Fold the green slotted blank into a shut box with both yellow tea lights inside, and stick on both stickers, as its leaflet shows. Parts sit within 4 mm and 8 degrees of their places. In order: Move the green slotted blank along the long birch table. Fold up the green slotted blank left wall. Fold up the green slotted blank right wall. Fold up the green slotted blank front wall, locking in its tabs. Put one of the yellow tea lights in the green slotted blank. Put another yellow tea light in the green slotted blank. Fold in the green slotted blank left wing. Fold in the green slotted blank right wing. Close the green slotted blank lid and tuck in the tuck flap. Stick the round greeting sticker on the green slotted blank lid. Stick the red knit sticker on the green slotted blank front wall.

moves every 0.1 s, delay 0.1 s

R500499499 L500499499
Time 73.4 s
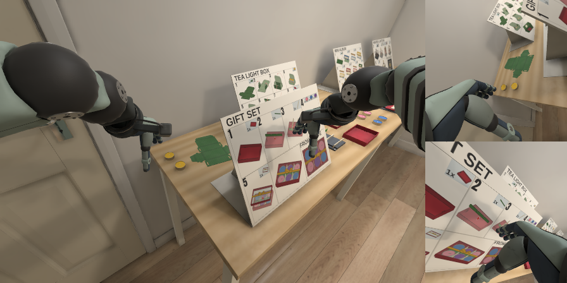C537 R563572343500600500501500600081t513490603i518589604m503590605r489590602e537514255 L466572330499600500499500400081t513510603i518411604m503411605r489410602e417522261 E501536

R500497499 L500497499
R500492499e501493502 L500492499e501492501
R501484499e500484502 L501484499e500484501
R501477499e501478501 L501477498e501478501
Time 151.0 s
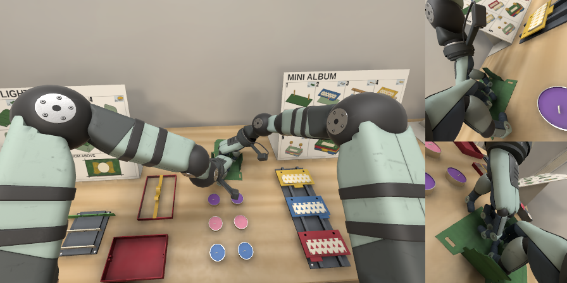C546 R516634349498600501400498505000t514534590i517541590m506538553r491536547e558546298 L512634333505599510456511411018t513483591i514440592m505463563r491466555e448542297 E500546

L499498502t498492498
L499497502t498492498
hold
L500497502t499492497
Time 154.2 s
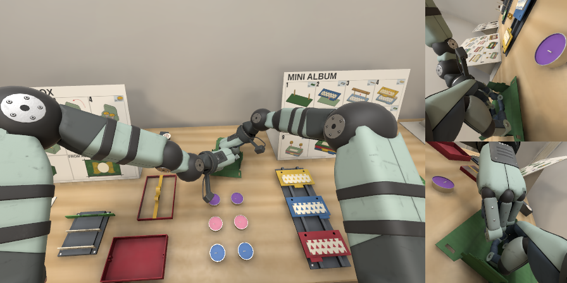C546 R516634350499599483401501514000t514534590i517541590m506538553r491536546e560551300 L512628340505590544413526457016t514481590i514440592m505463563r491466555e437542295 E500546

Rt501504498i501496498m500500498 L500501504
Rt500500499i501500500m500500499r500501499 L500500503
Rm500500502r500499502 L501500502
R501503498m500499504r500499504 L501500502
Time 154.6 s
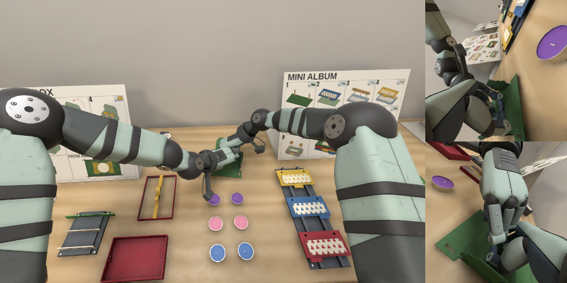C546 R516634350499599483401501514000t515533589i518542590m506538551r491537545e560551300 L512628341505590544413526457016t514481590i514440592m505463563r491466555e437543296 E500546

Rt500503499i500498499m500499505r500498505 L501500502
Rt501509495i501493495 L500499501
Rt502514491i502488491m500500501r500500501
Ri503488491m500501498r500501498 L499498497
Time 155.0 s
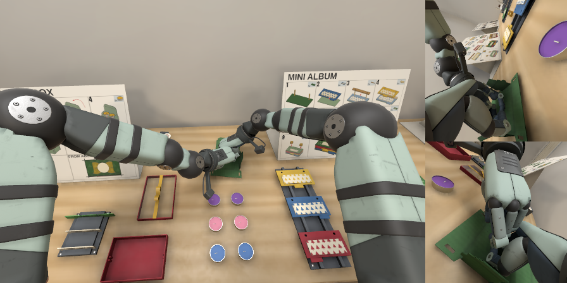C546 R516634349499599483401502514000t514534589i516542589m506537556r492535550e560551300 L512628342505590544413526457016t514481590i514440592m505463563r491466555e437543296 E500546

Rt502512492i503490492m500500498 L499497494
Rt501507496i502494496m500500498 L500493495
Rt500502498i501498499m500500498r500501498 L500490495
Rt500498500i501502501m500500498 L500489492
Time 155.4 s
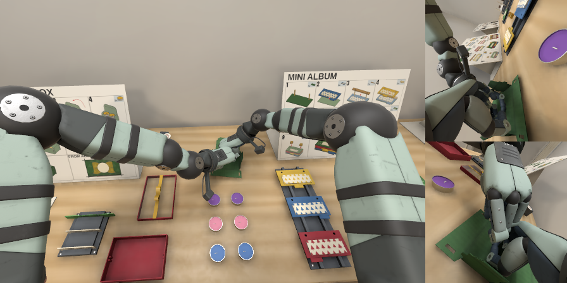C546 R516634349499599483401502514000t514533588i516542589m506537554r492536547e560551300 L512626340505590544413526457016t514481590i514440592m505463563r491466555e437541294 E500546

Rm500501500r500500499 L499490488
Rt500501500i500499500m500500502r500499502 L498493485
Rt501508496i501493496m500500503r500499503 L498496485
Rt503515492i503487491m500499501r500499502 L499499488
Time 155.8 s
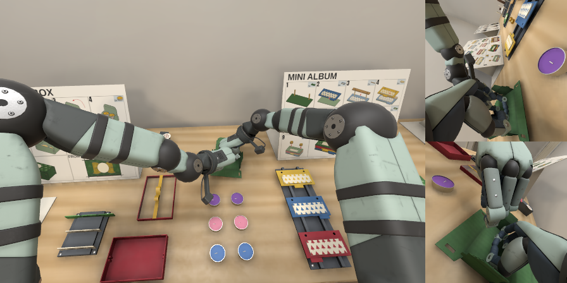C546 R516634349499599483401502514000t514533588i517542589m506538554r492536548e560551300 L511623335505590544413526457016t514481590i514440592m505463563r491466555e436537292 E500546

Ri503487491m500500499 L500499492
Rt503515492r500501499
Rr500501498
Ri503486491m500500499
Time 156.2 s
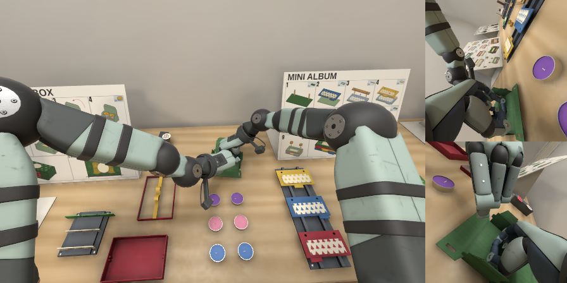C546 R516634350499599483401502514000t514534588i516542589m506538554r491536548e560551300 L511623333505590544413526457016t514481590i514440592m505463563r491466555e436536291 E500546

Rt503515491
Rt503516491
hold
Ri503486490 L500501500
Rt503514492i503488492m500501499r500501499
Rt502510495i502492495m500500498r500501498
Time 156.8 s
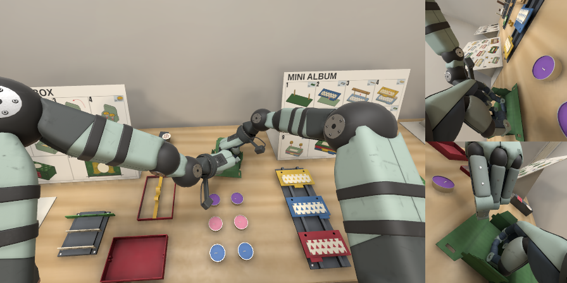C546 R516634350499599483401501514000t514534589i516542590m506538553r491536547e560551300 L511623333505590544413526457016t514481590i514440592m505463563r491466555e436537292 E500546

Rt501505498i501496498m500500498
Rt501501500i501500500m500501499
Rm500500502r500499502
R500502498t500501500m500499504r500499503 L499501499496495499500
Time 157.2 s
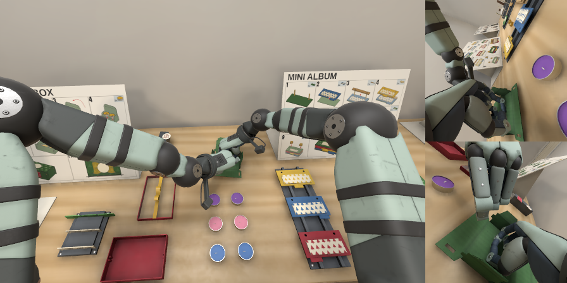C546 R516634350499599483401501514000t515533589i517542590m506538551r492537545e560551300 L511623333505590544413526457016t514481590i514440592m505463563r491466555e436537292 E500546

R500499498t501506497i501494497m500499505r500498504 L499504499490487497500
R501498499501500500500t502513493i502488492m500499503 L500507499485481495500e513502503
R501497501505500500500t503516490i503485489m499500500r500500501 L500510500484479494500
R501497501507500500500t503514492i503487491m500501498r500501499 L499511501484479493500
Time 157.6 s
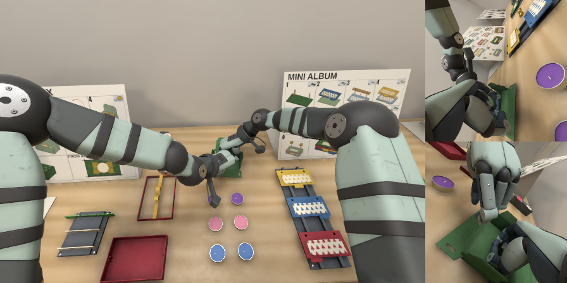C546 R517633350499599486401501515000t514534589i516542590m506537556r492535549e560549299 L511626332502596527428521434016t514481590i514440592m505463563r491466555e440537292 E500546

R501498501507500500500t503514491i503487490m500500498r500501498 L498513502484479493500
R501500500505500500500t503516490i503485489m500501498 L498513502487483494500
R500503500 L499512501493490496500
R499504500501500500500 L500510500497496498500
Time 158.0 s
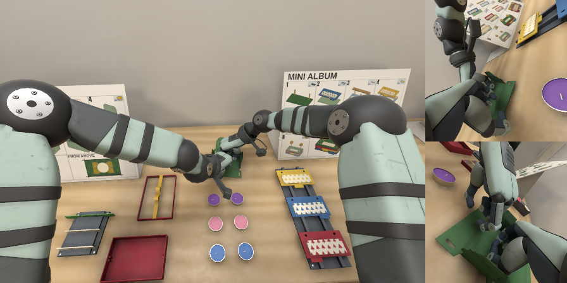C546 R517634351499600493401500515000t514534590i517541591m505538553r492536547e559547298 L511631333506599511447512416016t514481590i514440592m505463563r491466555e443540294 E500546

R499504499 L500508500
R500505499 L500506500
hold
hold
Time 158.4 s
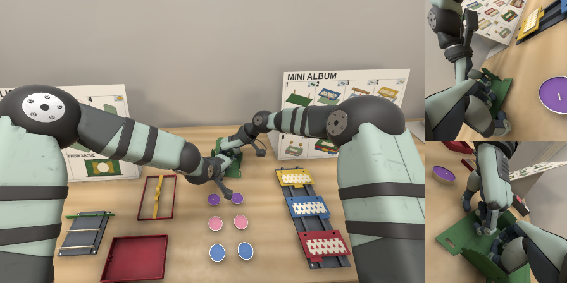C546 R517634351499600494401500515000t514534590i517541591m505538553r492536547e559547299 L511634333506599510448512416016t514481590i514440592m505463563r491466555e444542296 E500546

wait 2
L499500503
L499500505t500501501
L499500505
L500500504
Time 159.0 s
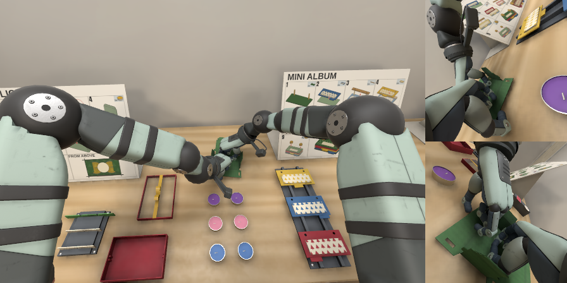C546 R517634351499600494401500515000t514534590i517541591m505538553r492536547e559547299 L511634335506599510447512416016t514481590i514440592m505463563r491466555e444542296 E500546

L500499503
L500497503501501500500
R500505499498501500500 L500494503503505501500t499499500
R500505499496501500500 L501493503506509503500
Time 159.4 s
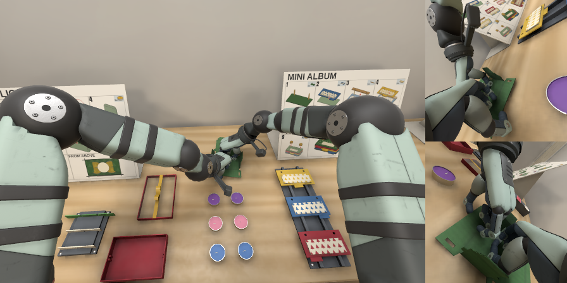C546 R517634352499600494401500515000t514534590i517541591m505538553r492536547e559548299 L511633336506599511446512417018t515482591i514440592m505463563r491466555e443542296 E500546

R499505499496501500500 L501493503510513506500t499498499
R499505499496501500500 L502493503514518507500
R500504498495500500500 L502493503516520506500
R499504498495500499500 L501495503516521505500t498497499
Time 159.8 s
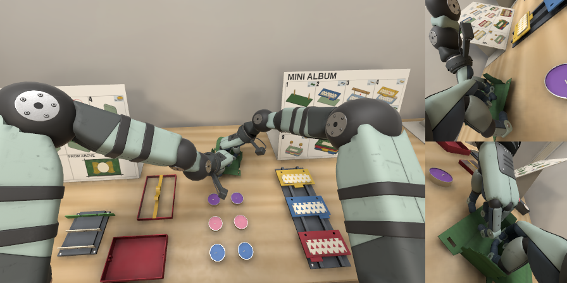C546 R517634352498599489401500516000t514534590i517541591m505538553r492536547e560550300 L511630337502597525429519432018t515482591i514440592m505463563r491466555e442540295 E500546

R499504498495501499500i503486489 L501497502515520504500e485507502
R499504498496501500500 L500497501514518503500t498498499
L500498500509511502500
hold
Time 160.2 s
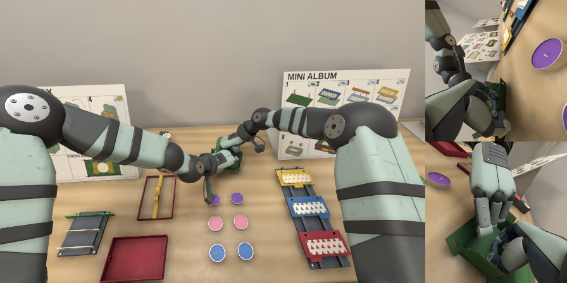C546 R517634351498599484401501517000t514534590i517541591m505538553r492536547e560551300 L511629338506590543413526458015t513480590i514440592m505463563r491466555e437542295 E500546

hold
hold
Rt502513493i502489492m500500498r500501498 L499498503500502500500t500500501
Rt502507496i502494496 L498497506500504500500
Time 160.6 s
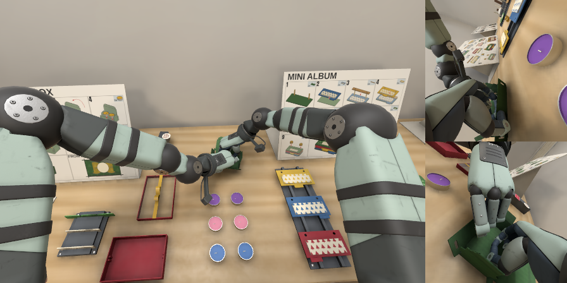C546 R517634351498599484401501517000t514534590i516541591m505538553r492536547e560551300 L512629338506590544412526460015t513480590i514440592m505463563r491466555e437542295 E500546

Rt501502499i501499499 L499497507
Rt501501500i501500500m500500501r500500501 L499498506t501501500
Rt501501500m500499503r500499502 L500499504
Rt501503499i500498499m500499504r500498504 L500499504
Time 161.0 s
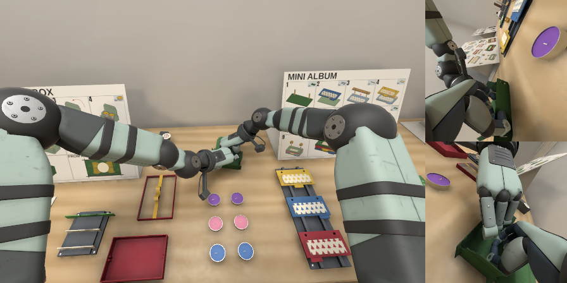C546 R517634351498599484401501517000t514533589i517542590m505538552r492537546e560552300 L512628341507590544411526462016t514480590i514440592m505463563r491466555e436542295 E500546

Rt502510495i501491494m500499504 L501500504
Rt503516490i503486489m500500501r500500501 L501500504
Rr500501499 L501501504
Rm500501498 L501501504t498500501
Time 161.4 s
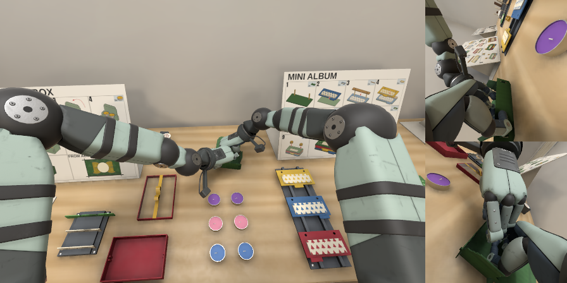C546 R517634351498599484401501517000t513533589i516542591m505537555r492535549e560552300 L512628343507590544411526462017t515481590i514440592m505463563r491466555e437543296 E500546

L501500503
Rt504517490i504485489r500500499 L500500503
Rm500500499 L500500503t497499500
hold
